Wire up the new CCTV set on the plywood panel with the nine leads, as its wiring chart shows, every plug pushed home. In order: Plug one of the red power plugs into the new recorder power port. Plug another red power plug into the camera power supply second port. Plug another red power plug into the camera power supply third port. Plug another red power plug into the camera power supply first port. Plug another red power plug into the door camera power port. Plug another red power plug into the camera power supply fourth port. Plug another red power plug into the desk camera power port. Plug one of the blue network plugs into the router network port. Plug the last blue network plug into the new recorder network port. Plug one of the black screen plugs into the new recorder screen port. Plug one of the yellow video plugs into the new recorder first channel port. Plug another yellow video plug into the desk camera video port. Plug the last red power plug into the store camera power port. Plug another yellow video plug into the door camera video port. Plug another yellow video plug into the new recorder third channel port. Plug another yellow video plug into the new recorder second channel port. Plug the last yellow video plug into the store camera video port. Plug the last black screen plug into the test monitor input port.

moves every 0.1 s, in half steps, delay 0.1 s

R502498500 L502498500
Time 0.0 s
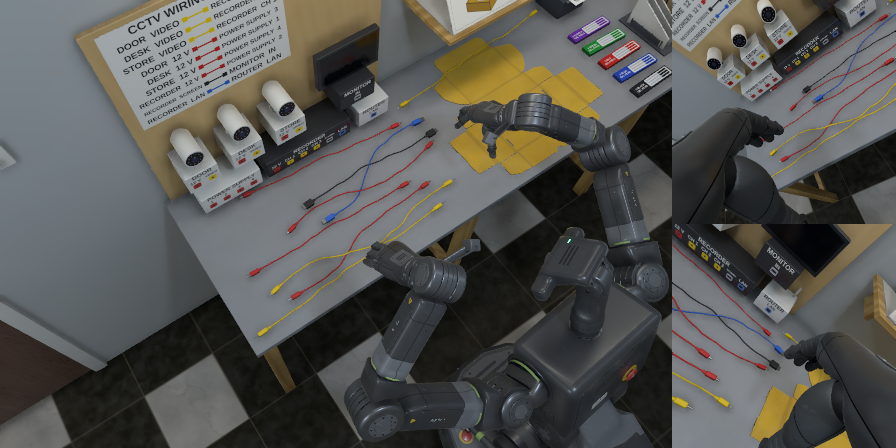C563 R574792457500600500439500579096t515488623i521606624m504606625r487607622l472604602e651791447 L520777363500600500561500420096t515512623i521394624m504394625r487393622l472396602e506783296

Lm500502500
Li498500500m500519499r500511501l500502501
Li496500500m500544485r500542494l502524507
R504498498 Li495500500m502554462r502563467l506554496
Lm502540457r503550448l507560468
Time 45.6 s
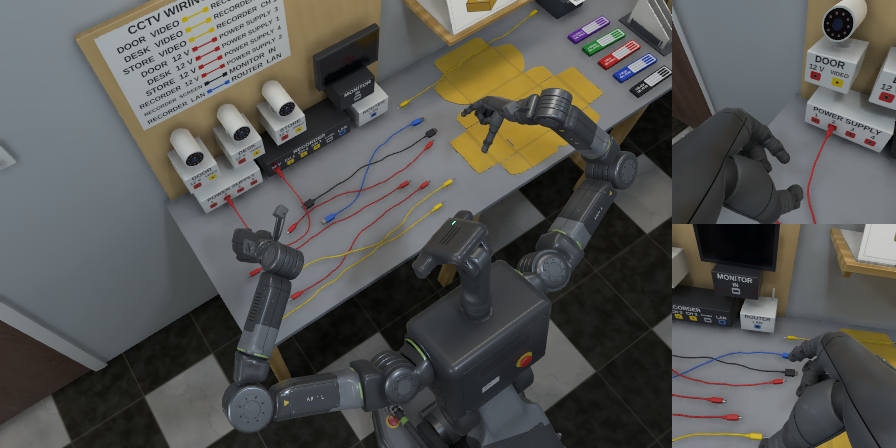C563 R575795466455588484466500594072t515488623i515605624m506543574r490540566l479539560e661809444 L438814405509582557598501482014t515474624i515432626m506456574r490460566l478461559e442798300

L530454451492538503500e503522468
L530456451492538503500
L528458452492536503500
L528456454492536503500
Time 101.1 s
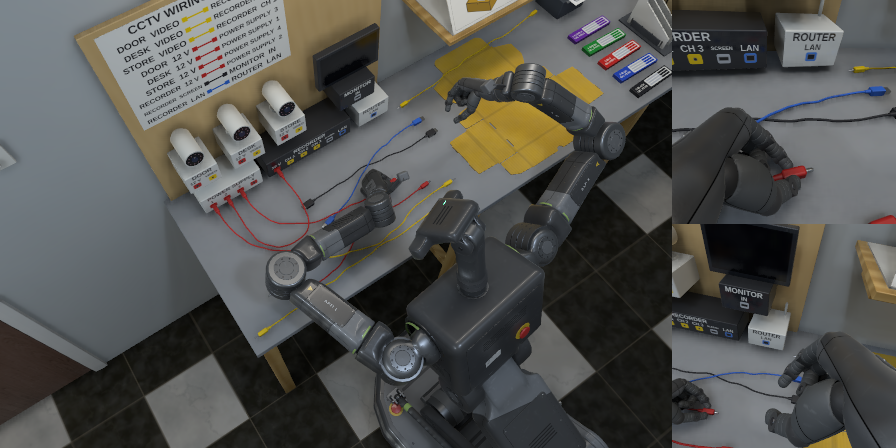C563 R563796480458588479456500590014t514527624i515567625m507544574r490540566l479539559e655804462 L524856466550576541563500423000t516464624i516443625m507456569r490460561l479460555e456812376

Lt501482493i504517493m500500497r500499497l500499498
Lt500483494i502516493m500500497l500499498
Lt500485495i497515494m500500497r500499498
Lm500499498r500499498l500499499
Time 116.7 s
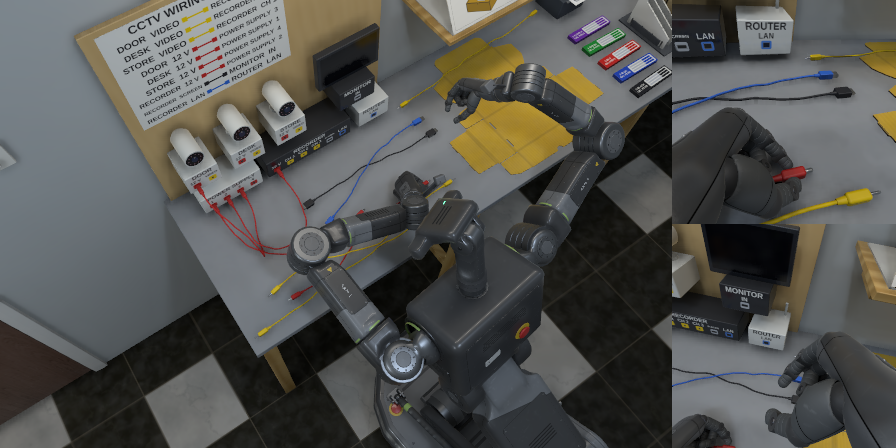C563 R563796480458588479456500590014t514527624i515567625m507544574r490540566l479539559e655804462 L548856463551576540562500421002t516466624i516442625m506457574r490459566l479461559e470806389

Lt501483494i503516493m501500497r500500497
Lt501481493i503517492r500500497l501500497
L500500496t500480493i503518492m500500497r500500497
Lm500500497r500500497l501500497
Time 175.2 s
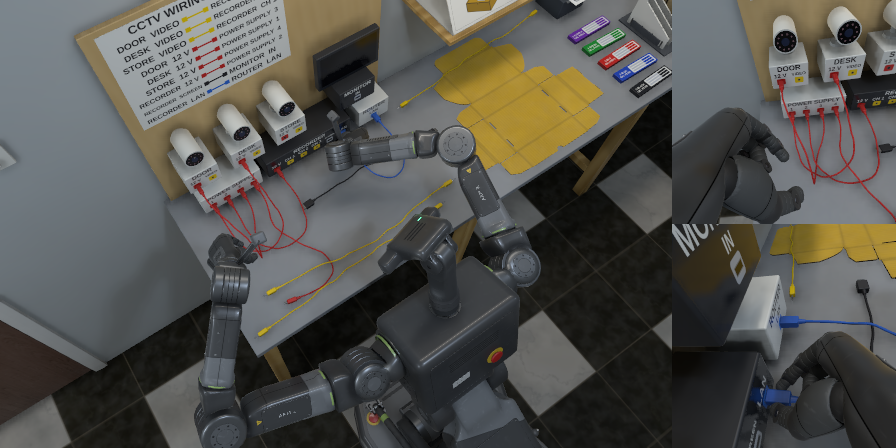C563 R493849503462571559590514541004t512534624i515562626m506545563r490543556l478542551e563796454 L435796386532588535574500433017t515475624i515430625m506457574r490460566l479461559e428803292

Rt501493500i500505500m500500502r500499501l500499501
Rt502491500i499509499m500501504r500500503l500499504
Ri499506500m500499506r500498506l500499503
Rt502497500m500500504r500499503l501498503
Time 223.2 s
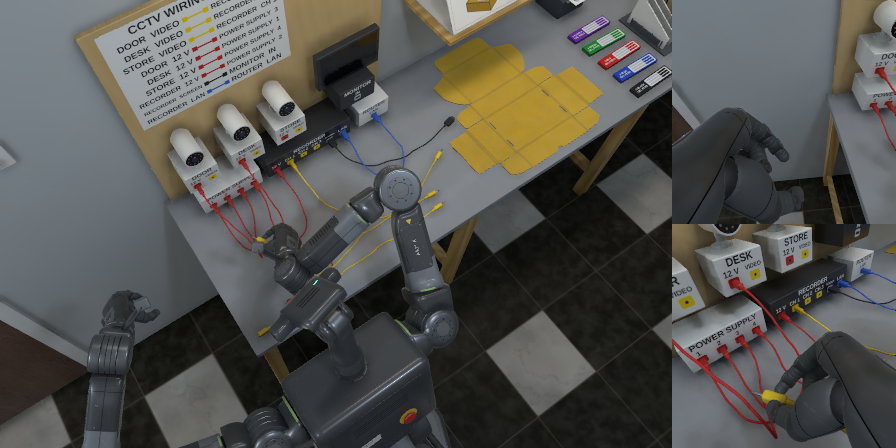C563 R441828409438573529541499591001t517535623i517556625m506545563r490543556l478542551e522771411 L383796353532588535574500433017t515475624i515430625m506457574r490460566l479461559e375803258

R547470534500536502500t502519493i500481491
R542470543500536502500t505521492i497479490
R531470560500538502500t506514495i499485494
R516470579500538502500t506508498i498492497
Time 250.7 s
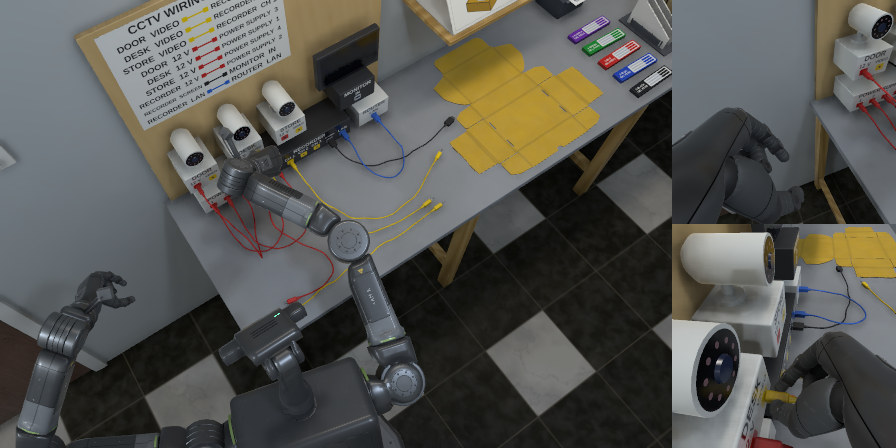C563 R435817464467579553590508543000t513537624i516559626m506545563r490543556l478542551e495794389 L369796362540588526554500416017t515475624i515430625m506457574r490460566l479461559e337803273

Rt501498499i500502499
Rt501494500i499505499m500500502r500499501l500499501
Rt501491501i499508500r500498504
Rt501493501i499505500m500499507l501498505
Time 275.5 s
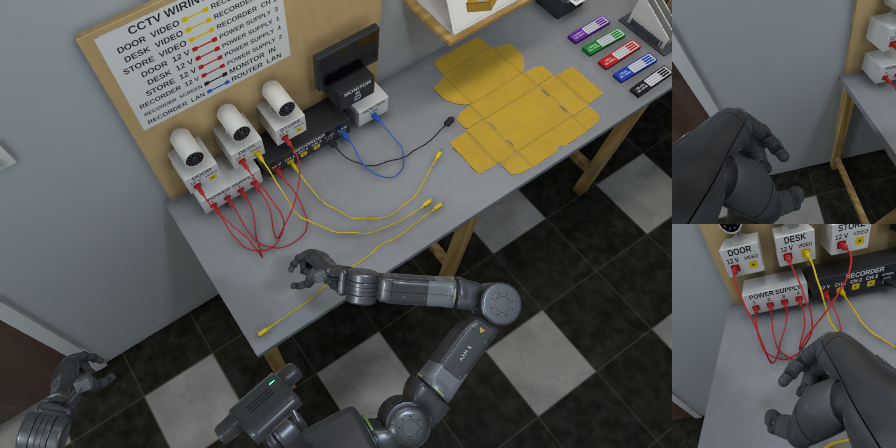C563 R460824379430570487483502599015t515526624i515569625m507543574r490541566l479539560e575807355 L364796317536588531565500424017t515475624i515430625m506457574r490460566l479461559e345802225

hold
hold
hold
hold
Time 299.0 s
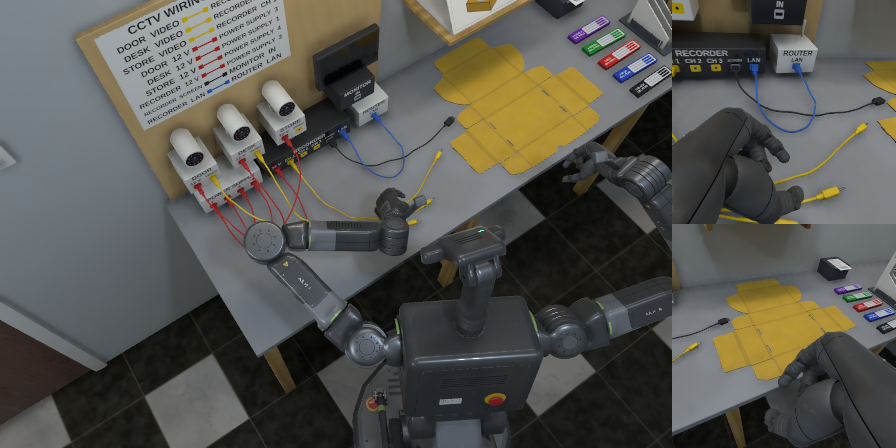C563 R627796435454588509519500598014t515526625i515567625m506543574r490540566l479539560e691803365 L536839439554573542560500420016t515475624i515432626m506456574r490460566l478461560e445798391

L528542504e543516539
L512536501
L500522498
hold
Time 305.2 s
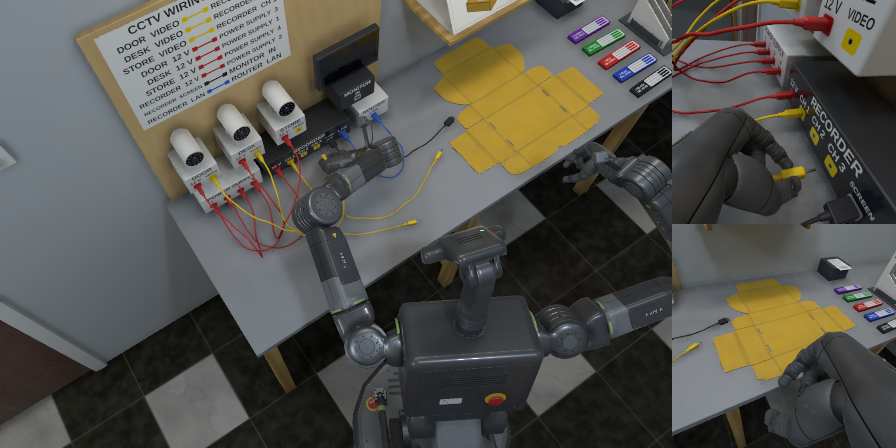C563 R627796435454588509519500598014t515526625i515567625m506543574r490540566l479539560e691802364 L478850482460571559583501555001t516465624i516443625m506455563r490457556l478458551e475795409

L491496513502494498500
L489496515502494498500
L491498513
L493498509
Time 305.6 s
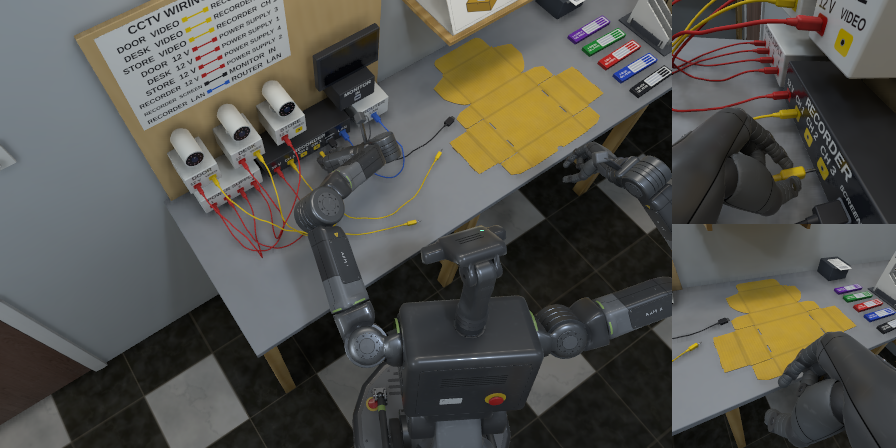C563 R627796435454588509519500598014t515526625i515567625m506543574r490540566l479539560e691802365 L477850485459571558581499558001t516465624i516443625m506455563r490457556l478458551e477796410

L493498509
L493498507
L492498505
L496498502
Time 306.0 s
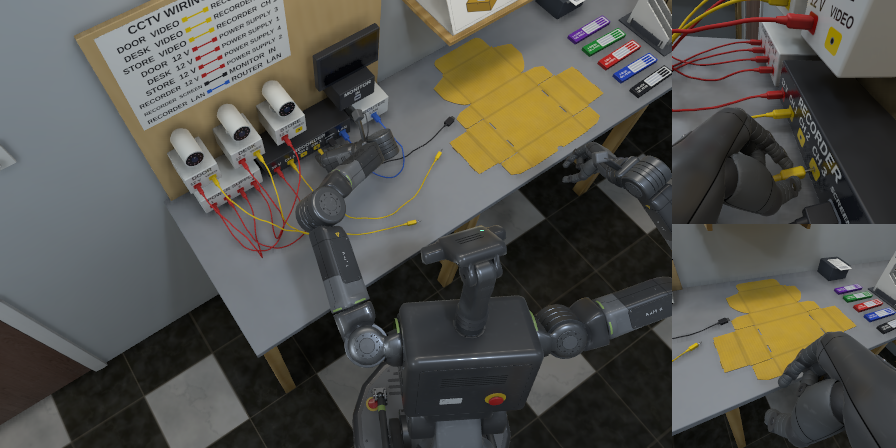C563 R627796435454588509519500598014t515526625i515567625m506543574r490540566l479539560e691802365 L476850487459571558581499558001t516465624i516443625m506455563r490457556l478458551e477796411

hold
Lt502490497i502512496
L496498500t502487496i503514495
Lt502485495i503516494
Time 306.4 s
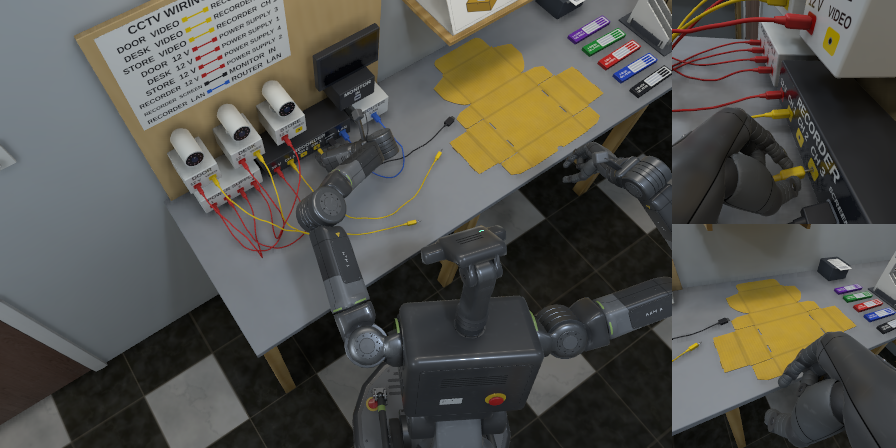C563 R627796435454588509519500598014t515526625i515567625m506543574r490540566l479539560e691802365 L476850487459571558581499558001t516465624i516443625m506455563r490457556l478458551e478797411

Lt502482493i503518492
L496496500t502481493i503520491
L494496500500498500500t503477491i504524489
L494496502502494498500t503473488i505527486
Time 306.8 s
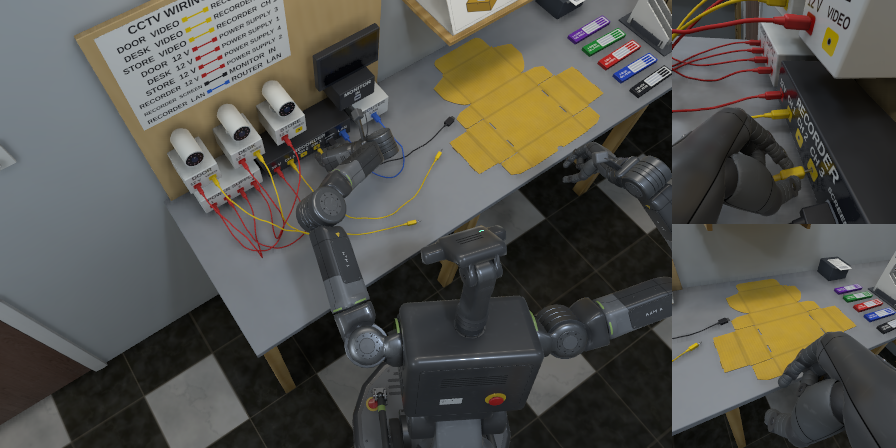C563 R627796435454588509519500598014t515526625i515567625m506543574r490540566l479539560e691802365 L475849487459571558581499558000t516464624i516443625m506455563r490457556l478458551e478797411

L494496504504490494500t504472487
L493498507506490494500t504471487i505528485
L493498509506490494500
L493498509507488493500
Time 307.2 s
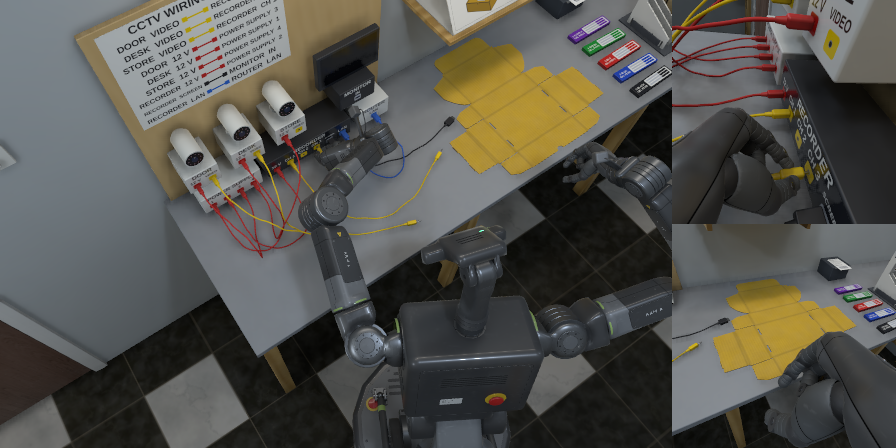C563 R627796435454588509519500598014t515526625i515567625m506543574r490540566l479539560e691802365 L475849488458571557578495563000t515464624i517443625m506455563r490457556l478458551e479798411

L491498511507490493500t504471487i505528486
L489500511504494494500
L489500513502496496500
hold
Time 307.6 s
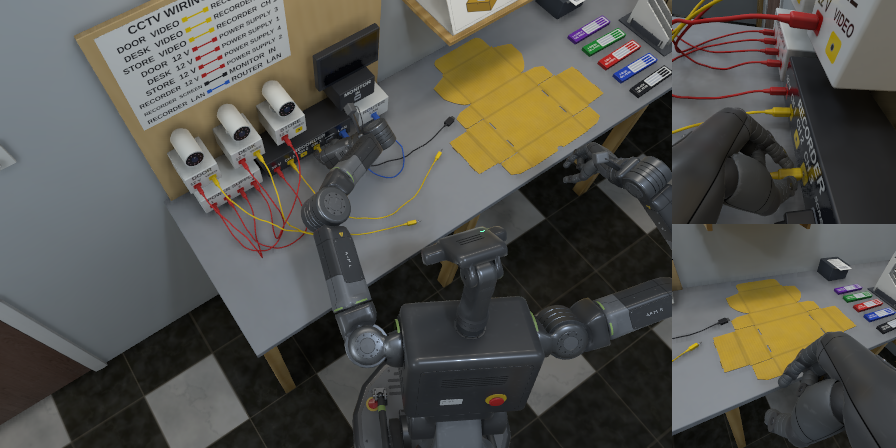C563 R627796435454588509519500598014t515526625i515567625m506543574r490540566l479539560e691802365 L474849490458571556573490567000t513463623i516443625m506455563r490457556l478458551e480799412

hold
hold
L496500500
L500498498t505479492i504523490
L500498498t501493498i501508498
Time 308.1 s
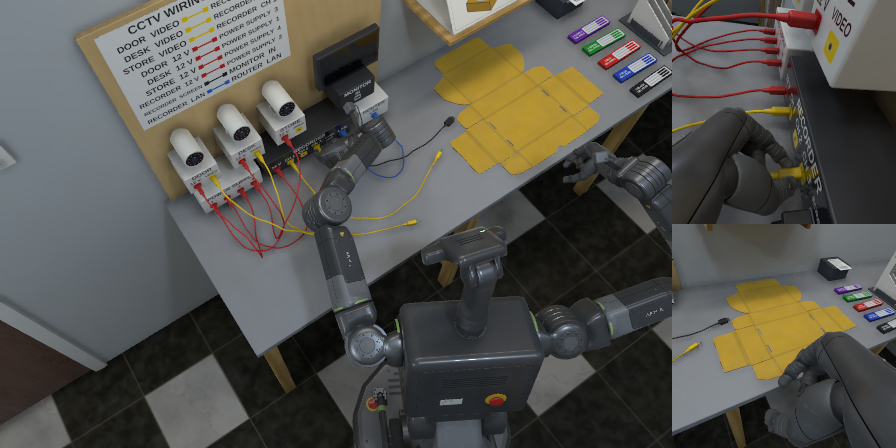C563 R627796435454588509519500598014t515526625i515567625m506543574r490540566l479539560e691802365 L474849490458571556573490568000t513463623i516443625m506455563r490457556l478458551e481799412

L500498498t499500500i500499500
Lt500501500i500499500
Lt500502499i500499499
Li500499499
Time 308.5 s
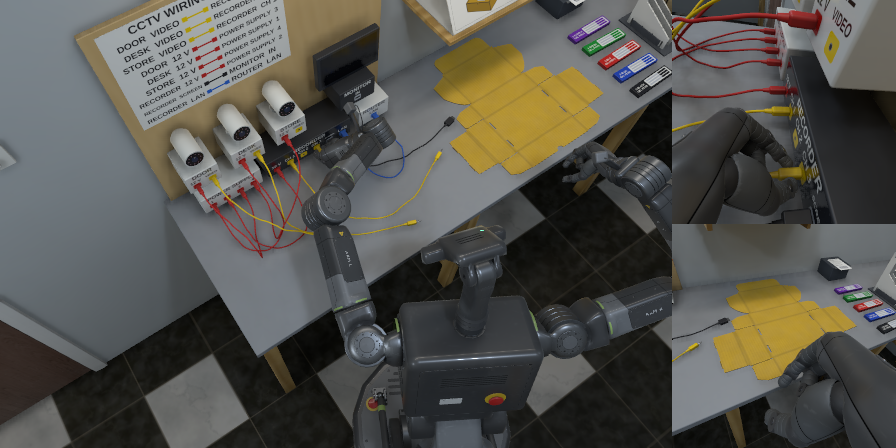C563 R627796435454588509519500598014t515526625i515567625m506543574r490540566l479539560e691802365 L474849490458571556573490568002t512465624i516440626m506455563r490457556l478458551e481799412

Lt500506500i499495500m500500502r500501502l500501501
Lt501508501i499492500m500499504l501503503
Lt502507501i499494500m500501506r500502506l500501504
Lt502504501i500498500m500503506r500501504l501502504
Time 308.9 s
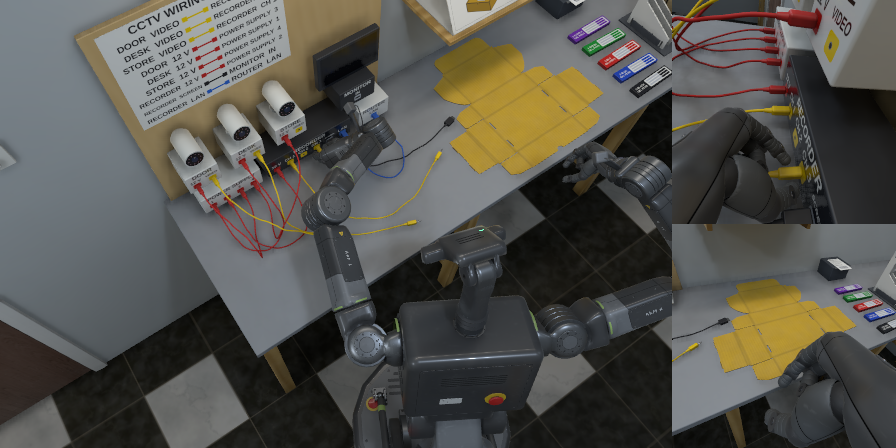C563 R627796435454588509519500598014t515526625i515567625m506543574r490540566l479539560e691802365 L474849490458571556573490568012t513471624i515434625m507455566r490458558l478460553e480799412

Lm500501506l501501505
Lm500500505r500500502
Lt501500500m500500502l500500503
Lm500500502r500500502
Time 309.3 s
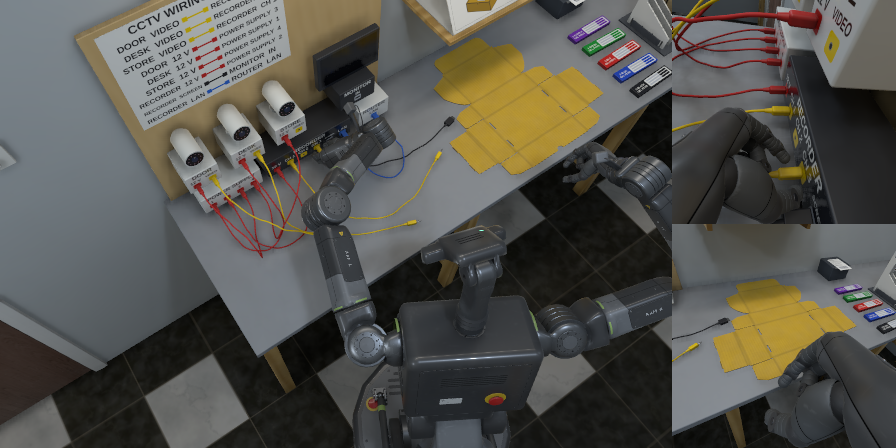C563 R627796435454588509519500598014t515526625i515567625m506543574r490540566l479539560e691802365 L474849490458571556573490568014t514474624i515433625m507457573r490459563l479461558e480799412

Lr500500502
hold
Lr500500502
hold
L505492486t500501500i500499500
L518480469
L528470454500506500500
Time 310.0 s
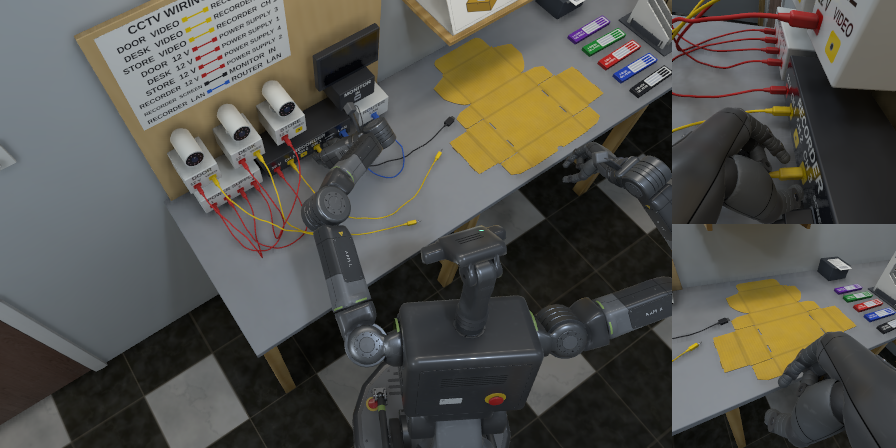C563 R627796435454588509519500598014t515526625i515567625m506543574r490540566l479539560e691802365 L475848489458571556573490568014t515474624i515433625m507457574r490459566l478461559e480798412

L536468447500518500500
L536474449500530500500
L533480455500536500500
L529486462500536500500
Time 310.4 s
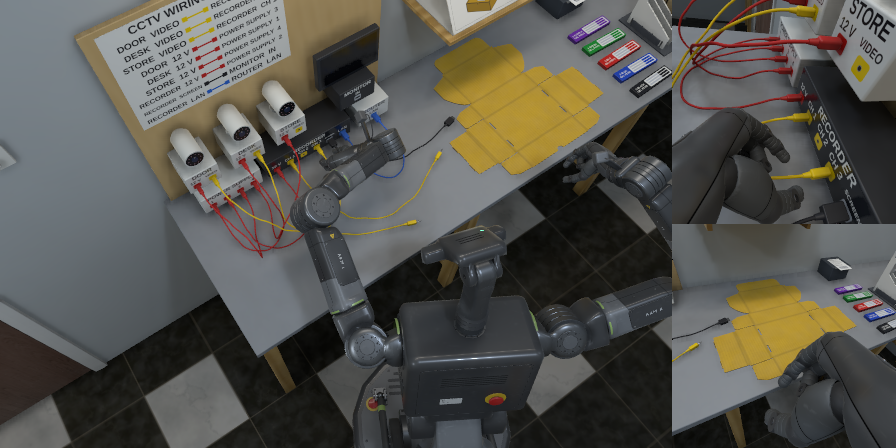C563 R627796435454588509519500598014t515526625i515567625m506543574r490540566l479539560e691802364 L482843480465571561581490558015t515475624i516432625m507457574r490459566l478461559e473791407

L529488464502536500500
L527488466502538502500
L528486468500538502500
L526486468500538500500
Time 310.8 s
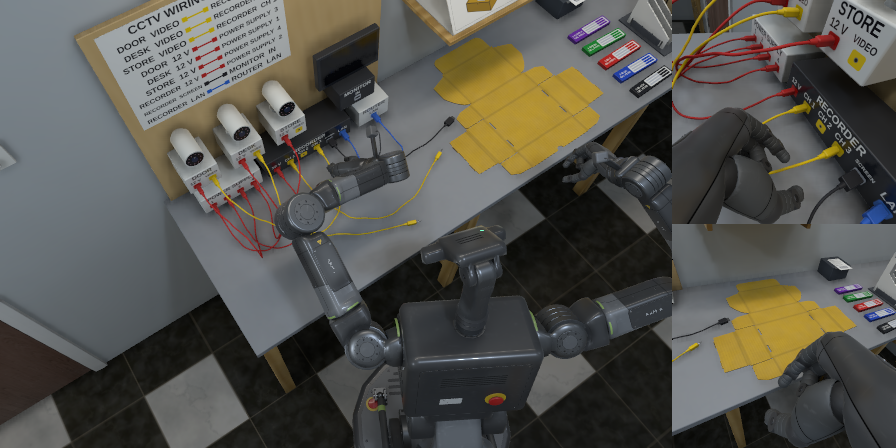C563 R627796435454588509519500598014t515526625i515567625m506543574r490540566l479539560e691802365 L489840472482570570593490534015t515475624i516432625m507457574r490459566l478461559e465786401

L524486470500538500500
L522488472502538502500e469486468
L524488472502538502500
L524486474500538502500
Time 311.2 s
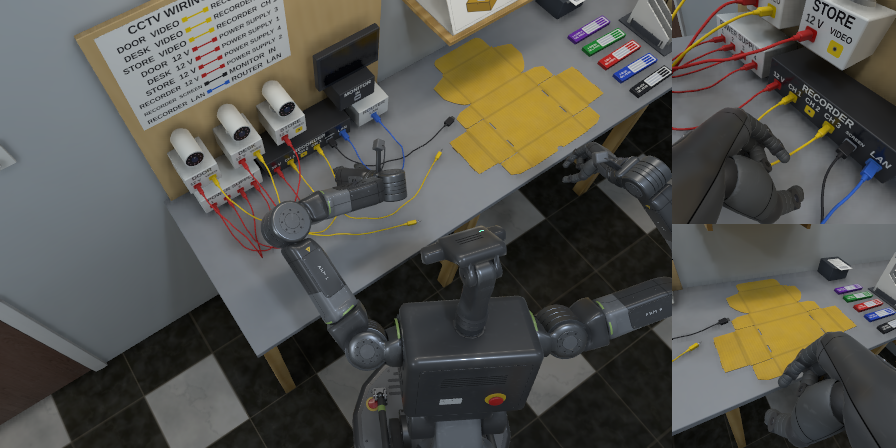C563 R627796435454588509519500598014t515526625i515567625m506543574r490540566l479539560e691802365 L496838467501569572599491507015t515475624i516432625m507457574r490459566l478461559e458783394

L522484474500538500500
L522486474502538500500
L522488476502538500500
L522488476500538502500
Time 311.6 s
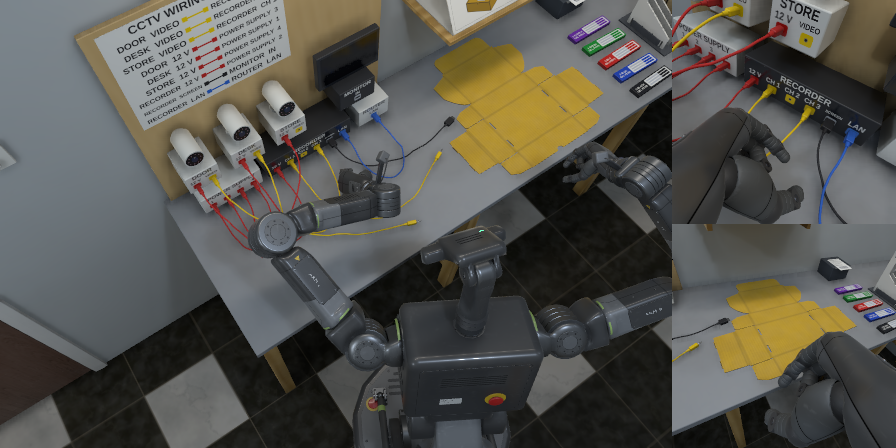C563 R627796435454588509519500598014t515526625i515567625m506543574r490540566l479539560e691803365 L501835461520569570598492480015t515475624i516432625m507457574r490459566l478461559e451783387

L522486476500538502500
L522486476502538502500
L522486476502538500500e469510464
L524486476502538500500e471508464
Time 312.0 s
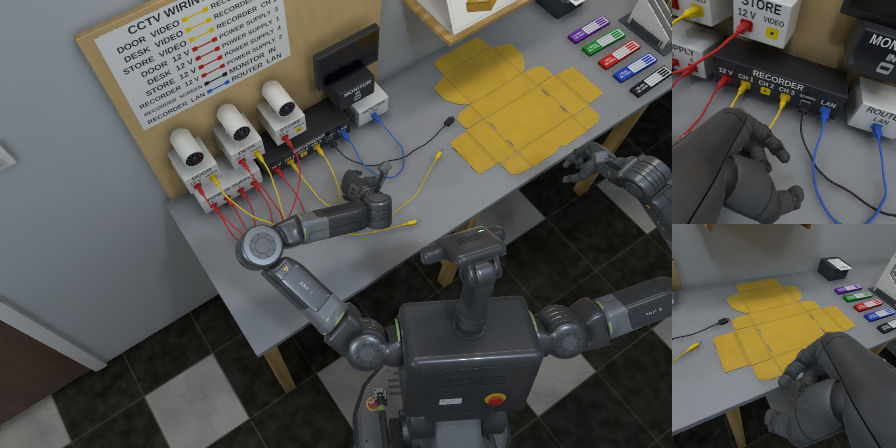C563 R627796435454588509519500598014t515526625i515567625m506543574r490540566l479539560e691803365 L507833456538569562588494454015t515475624i516432625m507457574r490459566l478461559e443785380

L524486476502538500500
L524486476502538502500
L522486478502538502500
L524486478500538500500
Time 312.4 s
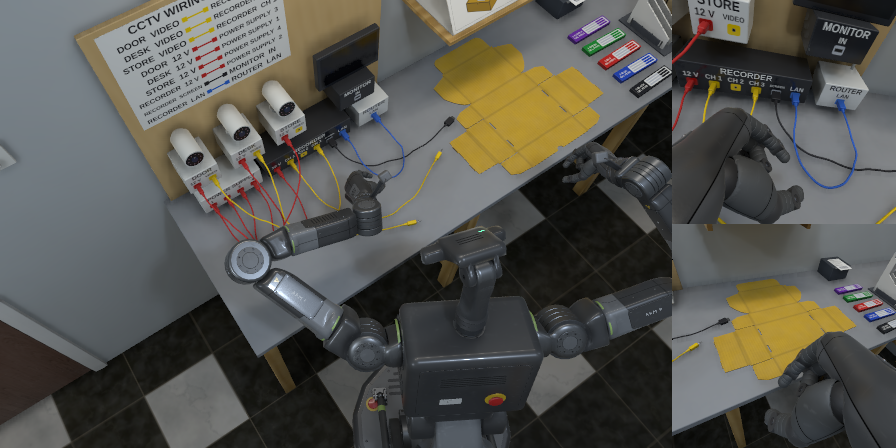C563 R627796435454588509519500598014t515526625i515567625m506543574r490540566l479539560e691802365 L513830451553568551573495432015t515475624i516432625m507457574r490459566l478461559e437787373

L524488478500538500500e478528480
L524486478500538502500e479530484
L522488478502538502500e485522483
L522486480502534500500
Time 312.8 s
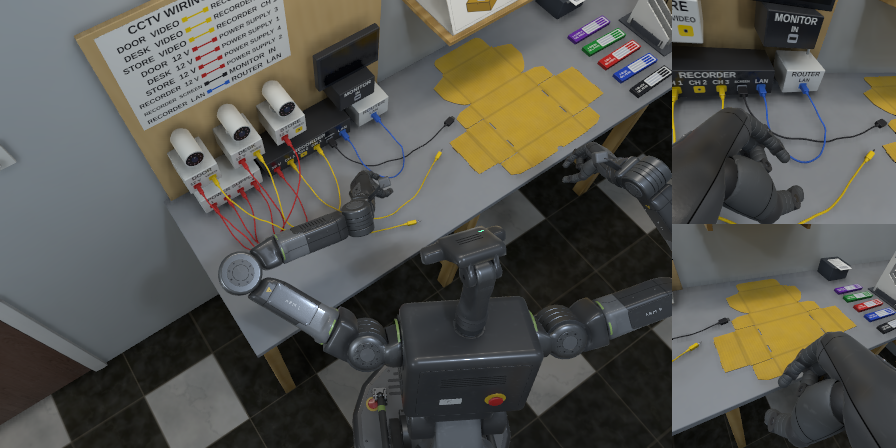C563 R627796435454588509519500598014t515526625i515567625m506543574r490540566l479539560e691802365 L519828446564569535551496414015t515475624i516432625m507457574r490459566l478461559e433792369

L521488482502530500500
L517490485500524500500
L511492489500520500500
L507494491500514500500
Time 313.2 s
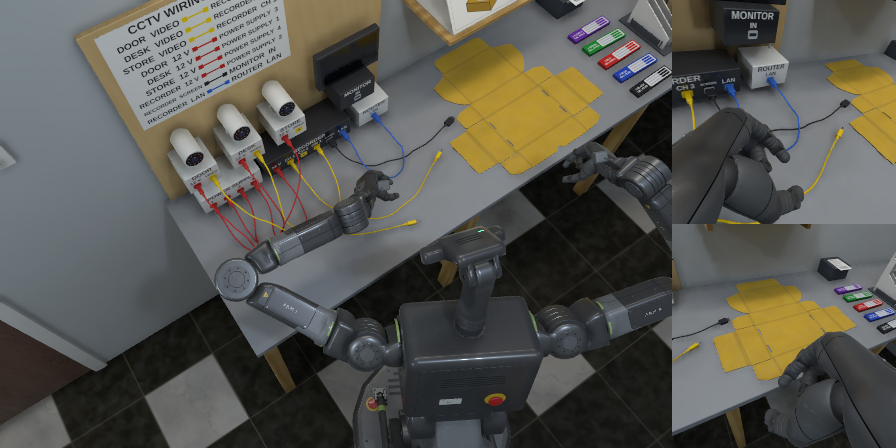C563 R627796435454588509519500598014t515526625i515567625m506543574r490540566l479539560e691803365 L524826442569569521531497405015t515475624i516432625m507457574r490459566l478461559e431794366

hold
hold
hold
B501497503
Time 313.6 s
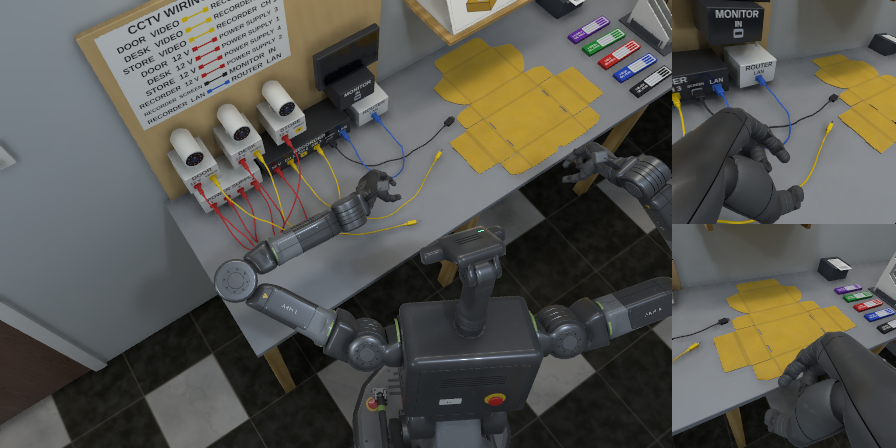C563 R627796435454588509519500598014t515526625i515567625m506543574r490540566l479539560e691803365 L525825441570569516525497403015t515475624i516432625m507457574r490459566l478461559e431794366

B503490513
L502498500 B506479527
B510469541
B513459553
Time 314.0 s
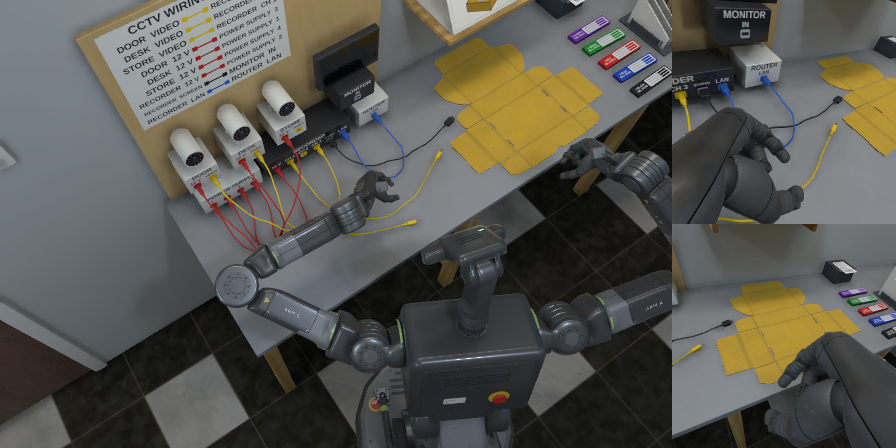C563 R626795439454588507515500599014t515526625i515567625m506543574r490540566l479539560e693803372 L523825441570569519529497404015t515475624i516432625m507457574r490459566l478461559e433794362

B515453562
B517448569
B519445572
B519445572
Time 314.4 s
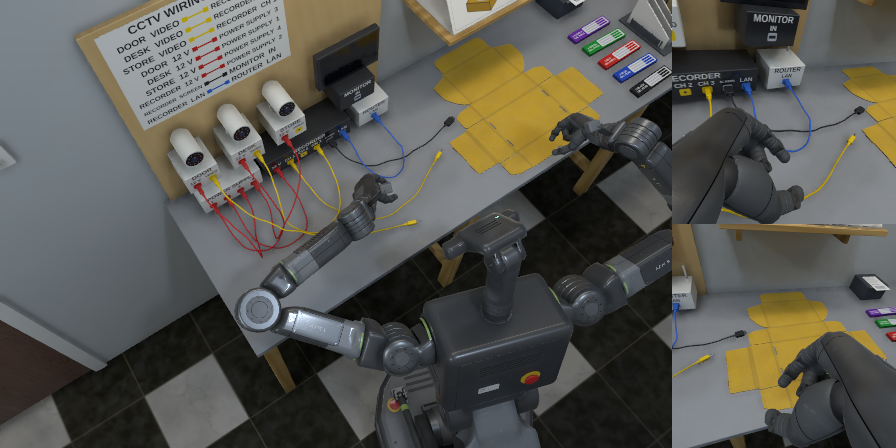C563 R622796457453588499497500600014t515526625i515567625m506543574r490540566l479539560e700803403 L521825441565569531546497411015t515475624i516432625m507457574r490459566l478461559e446794347

B519447571
B517451566
B514457556
B511465546
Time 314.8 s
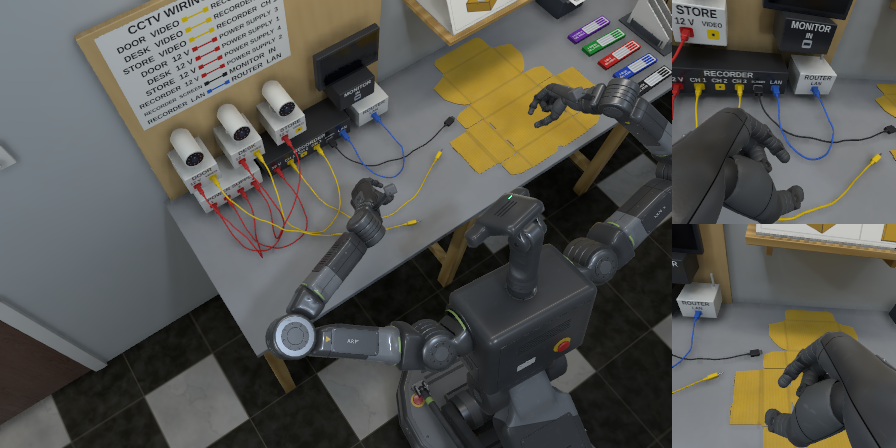C563 R613796478454588488476500597014t515526625i515567625m506543574r490540566l479539560e700803441 L518825441557569544564497423015t515475624i516432625m507457574r490459566l478461559e464794332

B508474534
B505486519
hold
hold
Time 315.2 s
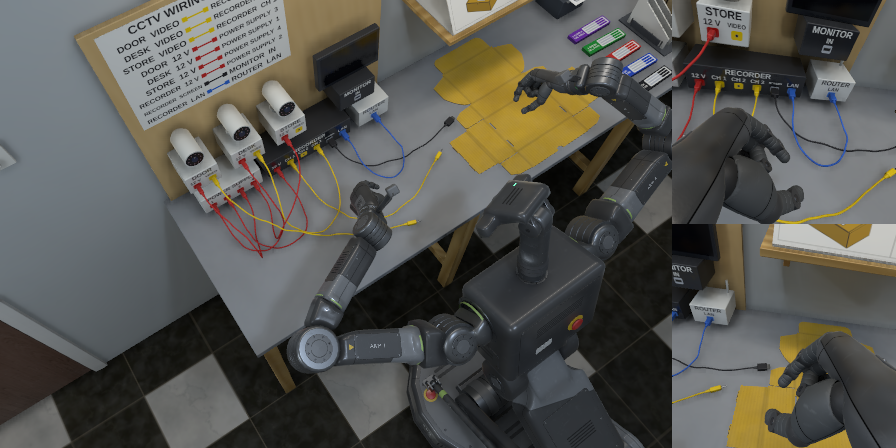C563 R607796487456588483466500594014t515526625i515567625m506543574r490540566l479539560e697802460 L516825440552569550572497430015t515475624i516432625m507457574r490459566l478461559e474795326

hold
hold
hold
hold
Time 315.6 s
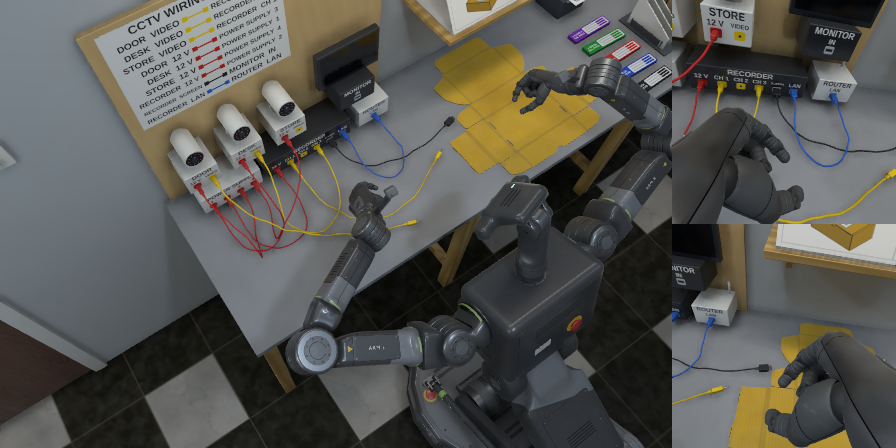C563 R606795487456588484466500594014t515526625i515567625m506543574r490540566l479539560e698803460 L515825439552569550572497430015t515475624i516432625m507457574r490459566l478461559e474794326

hold
hold
L506506494500508500500
L511518487500516502500
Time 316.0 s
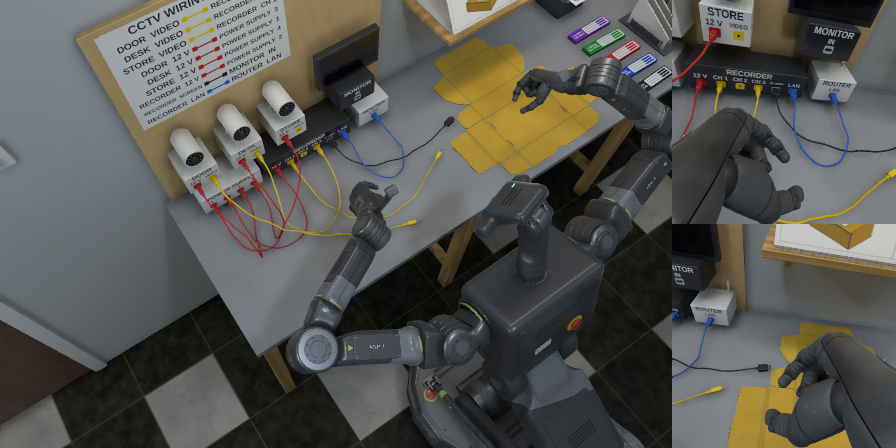C563 R607796487456588484466500594014t515526625i515567625m506543574r490540566l479539560e698803460 L516825439552569550571497430015t515475624i516432625m507457574r490459566l478461559e474794326

L517528483500526502500
L522534480502532502500
L524538478502534502500
L524538476502534502500
